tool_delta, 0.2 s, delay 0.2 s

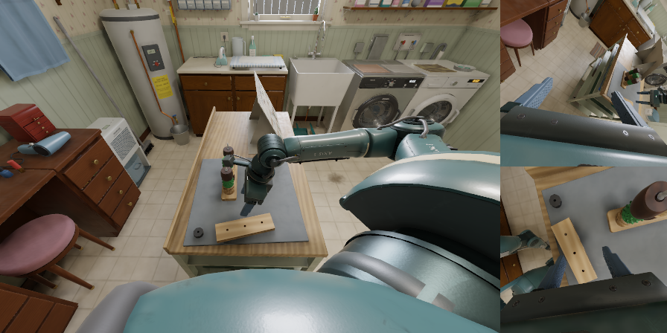R -17 455 316, -31 95 1, -1 -1 100, 68. L -523 227 -29, 0 64 77, 89 -35 29, 110. Base. Head -32 44. Camera 573, 0 70 72, 100 0 0

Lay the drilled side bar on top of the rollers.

R477471544507499477504 L500500500 B500500500 E500500
